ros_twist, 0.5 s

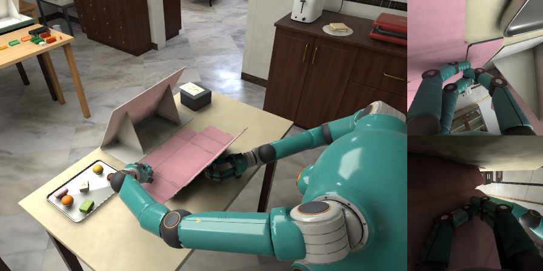R 489 41 82, 54 84 -9, -84 54 -6, 0, tips 0 0 142, 12 -2 144, -12 -2 144. L 728 131 27, 38 -72 -58, 91 16 39, 0, tips 0 -12 136, 12 -15 141, -12 6 142. Base. Camera 49 659 897, 46 -61 -64, -80 -60 1

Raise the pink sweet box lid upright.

right_twist: {linear: {x: 0.081, y: 0.051, z: -0.007}, angular: {x: -0.50, y: -0.02, z: -0.07}}
right_gripper: {position: 0.000}
right_thumb: {thumb_x: 0.000, thumb_y: 0.000, thumb_z: 0.000}
right_index: {index_x: 0.000, index_y: 0.000, index_z: 0.000}
right_middle: {middle_x: 0.000, middle_y: 0.000, middle_z: 0.000}
left_twist: {linear: {x: 0.000, y: 0.000, z: 0.000}, angular: {x: 0.00, y: 0.00, z: 0.00}}
left_gripper: {position: 0.000}
left_thumb: {thumb_x: 0.000, thumb_y: 0.000, thumb_z: 0.000}
left_index: {index_x: 0.000, index_y: 0.000, index_z: 0.000}
left_middle: {middle_x: 0.000, middle_y: 0.000, middle_z: 0.000}
cmd_vel: {linear: {x: 0.000, y: 0.000}, angular: {z: 0.000}}
